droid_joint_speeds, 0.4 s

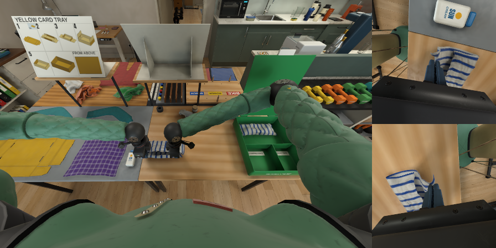R joints 76 22 -110 127 69 -77 18, 425 58 96, -9 0 -100, -100 0 9, 2. L joints 74 60 -111 138 63 -74 -8, 425 231 96, -10 0 -100, 100 0 -10, 2. Torso joints 831. Base. Head 0 52. Camera 138 4 763, 61 0 -79, 0 -100 0

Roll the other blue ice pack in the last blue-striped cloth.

[0.06, 0.06, 0.13, -0.20, 0.37, 0.02, -0.34, 0.95, 0.13, -0.06, 0.10, -0.22, 0.45, -0.04, -0.26, 0.95, 0.000, 0.000, 0.000, 0.000, 0.00, 0.00]
